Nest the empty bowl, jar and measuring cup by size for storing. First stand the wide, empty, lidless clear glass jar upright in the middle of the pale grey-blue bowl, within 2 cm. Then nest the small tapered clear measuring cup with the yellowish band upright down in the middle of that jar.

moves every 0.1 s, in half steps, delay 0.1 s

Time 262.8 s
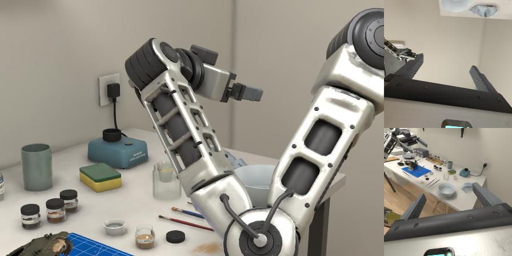C516 R616554536403523507499468595110e708588492 L517554495554528579422481560110e521586410

hold
L496510511499504504500
L492524528499508513500
L487538544499514521500
L484548555498518527500
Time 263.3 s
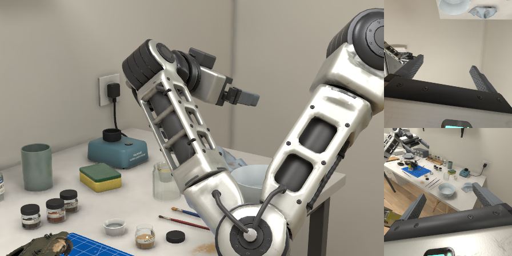C516 R616554536403524507499468595110e708588492 L516557499555532577426477563110e519585411

L482550557498522529500
L482548555497522531500
L481544550497522531500
L482540545497520531497
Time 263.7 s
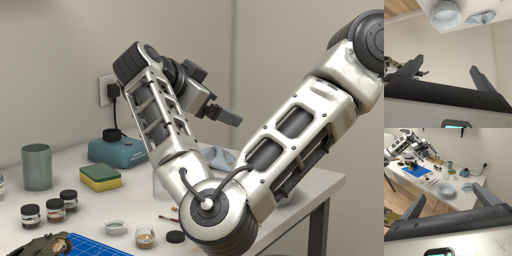C516 R616554536403524507499468595110e708588492 L512567511559545567443464574110e509581418

L483536541499520531500
L484532537499522533500
L483530533497522533500
L482528531497522531500
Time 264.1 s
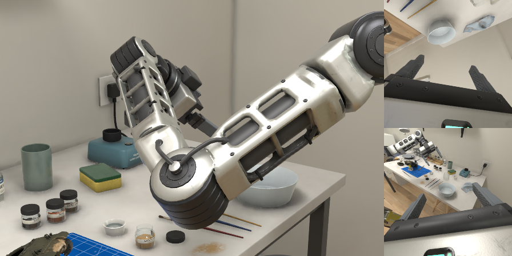C516 R616554536403524507499468595110e708588492 L509575520557560557466454582107e500573426

L484524528497520531500
L483520526499520531495
L483518524499522531500
L482518520497522531500
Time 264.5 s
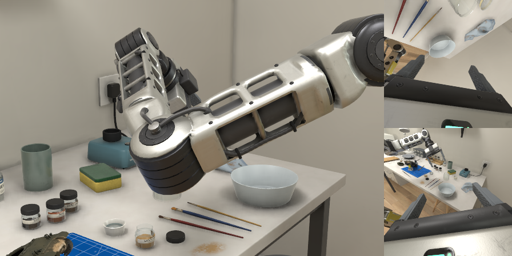C516 R617554536403524507499468595110e708588492 L505580526550573547491451587102e493564432

L484516520497522531500
L486514518499522531497
L483514516499522531500
L483514516499522531500
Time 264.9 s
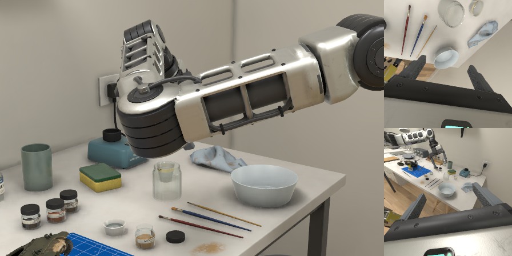C516 R616554536403524507499468595110e708588492 L502583529540583539514453587099e488554438

L482516519499522531500
L483518516497522531500
L483520516497522531500
L483520516499522531495
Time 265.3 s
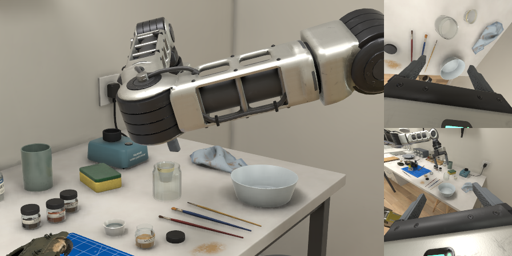C516 R616554536403524507499468595110e708588492 L498587533524592531541462583099e487552445

L485522516499522531500
L485524516497520531500
L485526516497522531500
L483528516499522531500
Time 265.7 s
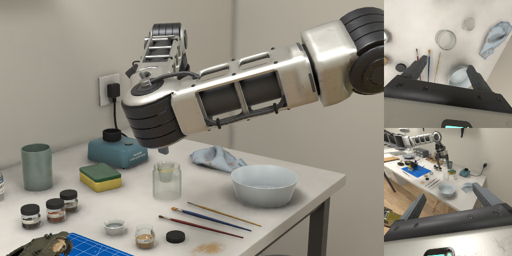C516 R616554536403524507499468595110e708588492 L494592537506596527561475575094e489555451

L483532514499522531500
L485532514499522531500
L487532513498520527500
L488530511498516525500
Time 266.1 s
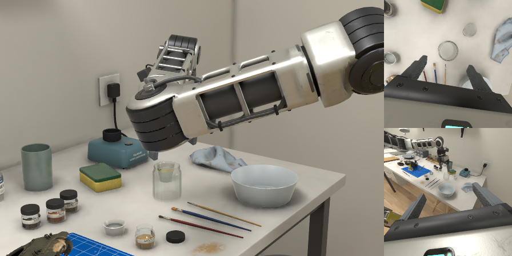C516 R616554536403524507499468595110e708588492 L491599540489596526577492564094e490557454

L491520506498512517500
L497508503
hold
hold
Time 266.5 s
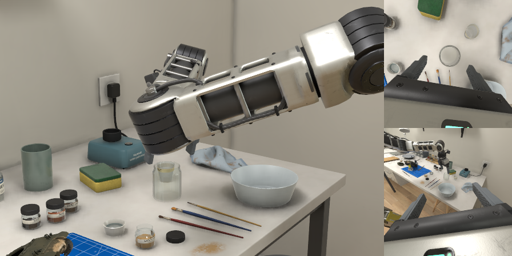C516 R616554536403524507499468595110e708588492 L489602541481595526581500558094e491559456

L500502500502500500496
L501514504
L498530511500500500495
L495546515
L492554518500500500497
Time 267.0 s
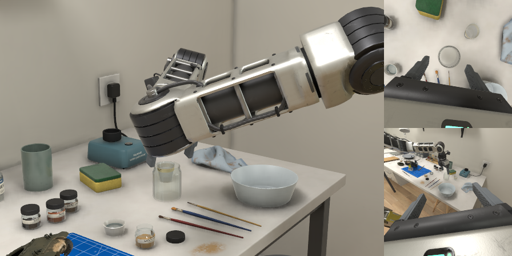C516 R617554536403523507499468595110e708588492 L489605542482595526581500558085e491560456

L491558516
L491554514
L492542510
L494528508
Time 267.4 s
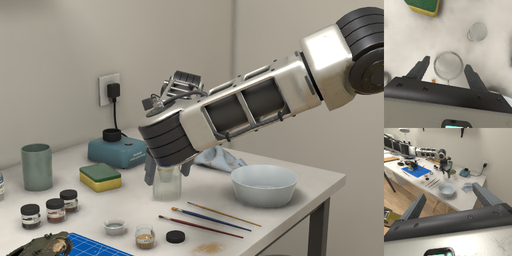C516 R616554536403524507499468595110e708588492 L488617546482595526581500558082e494565459

L497514505
hold
hold
L500500500500500502460
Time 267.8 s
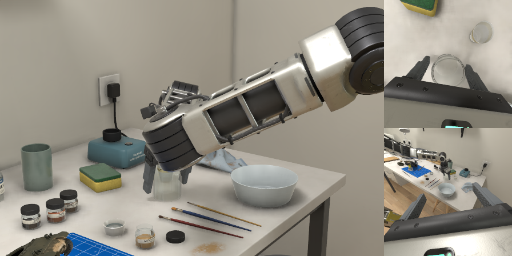C516 R616554536403524507499468595110e708588492 L487621547482595526581500558082e495567460

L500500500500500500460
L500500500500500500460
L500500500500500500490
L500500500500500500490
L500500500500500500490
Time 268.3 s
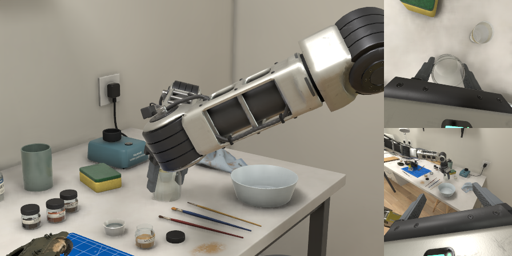C516 R616554536403524507499468595110e708588492 L487621547481595526581500558062e495567460

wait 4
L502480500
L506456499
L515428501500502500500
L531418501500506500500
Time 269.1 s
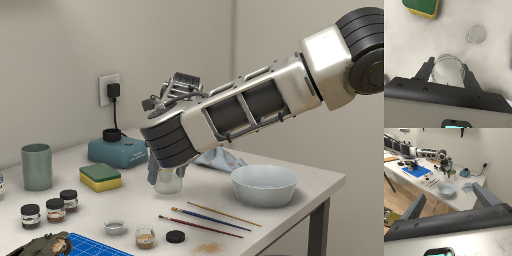C516 R616554536403524507499468595110e708588492 L488615547481595526581500558062e495566460

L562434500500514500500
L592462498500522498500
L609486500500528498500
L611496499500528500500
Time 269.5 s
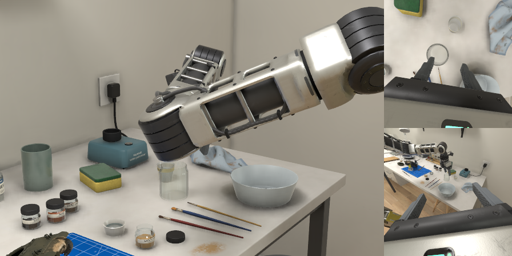C516 R616554536403524507499468595110e708588492 L502602547485595529588500548055e494563461

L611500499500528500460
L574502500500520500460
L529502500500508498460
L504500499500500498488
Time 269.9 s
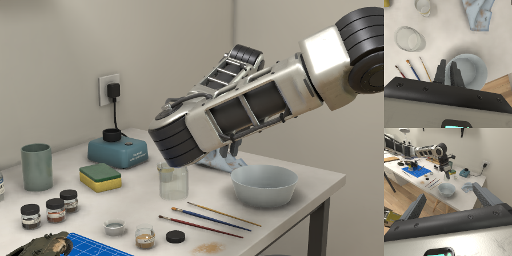C516 R617554536403523507499468595110e708588492 L521602546489594531595500533000e497567465

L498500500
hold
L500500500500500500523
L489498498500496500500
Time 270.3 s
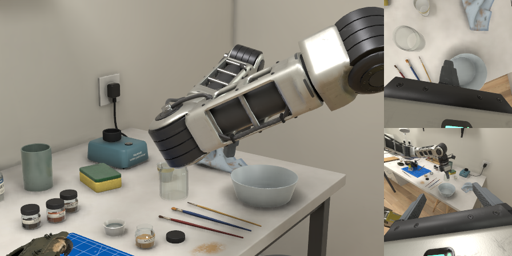C516 R617554536403523507499468595110e708588492 L521602546490595531594500533000e497567466

L472498496500488500540
L447498492500480500540
L426498488498474500539
L413498487498474500500
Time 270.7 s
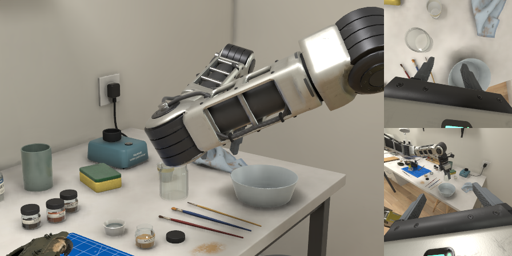C516 R616554536403524507499468595110e708588492 L515602546487595530591500540063e496566464

L413500487500478500500
L426500490500484500500
L447502494
L470502496
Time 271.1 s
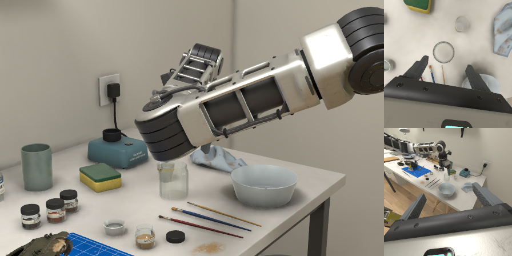C516 R616554536403524507499468595110e708588492 L496602543483595527583500555089e493562459

L487500497
hold
L500500500
hold
L499514504
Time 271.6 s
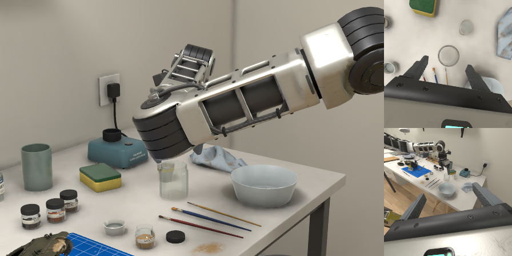C516 R616554536403524507499468595110e708588492 L494602542483595527583500555089e492561457

L494536512500498500494
L492558518
L488570521
L489566517
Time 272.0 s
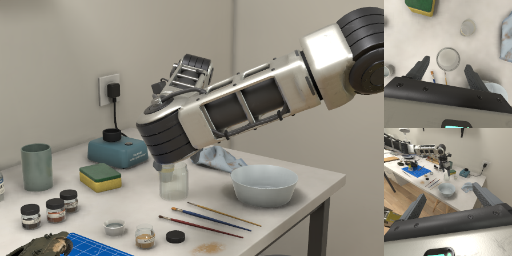C516 R616554536403524507499468595110e708588492 L492609545482595526583500556083e494564459

L491550512
L494530510
L497512505
hold
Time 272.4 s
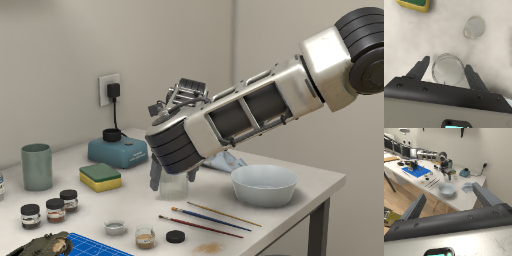C516 R616554536403524507499468595110e708588492 L491620548483595526583500556083e496569461

L500498500500500500460
L500500500500500500460
L500500500500500500460
L500500500500500500490
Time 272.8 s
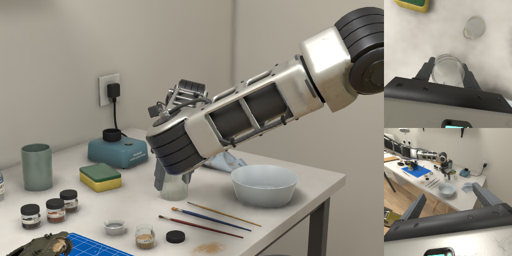C516 R617554536403524507499468595110e708588492 L491620548482595526583500556060e497569461

L500500500500500500490
L500500500500500500490
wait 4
L502482500
L504460499
L513432501500502500500
L527420500500506500500
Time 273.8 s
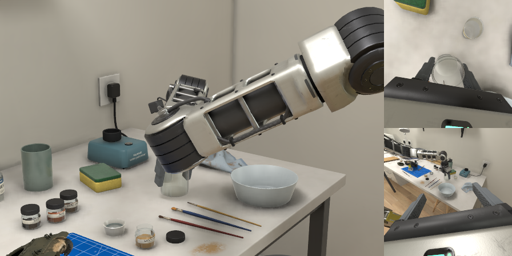C516 R616554536403524507499468595110e708588492 L491616548482595526583500556060e496567461

L555432500500512500500
L584456497500520500500
L602480497500524500500
L606494498500526500500
